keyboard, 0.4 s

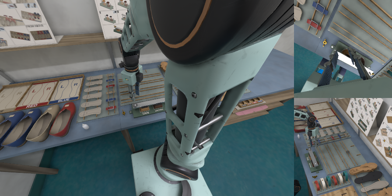R -71 441 393, 0 100 0, 47 0 88, 41. Base. Camera 552, 0 77 64, 100 0 0

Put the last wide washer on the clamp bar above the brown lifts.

> d3 f11 w87 q13
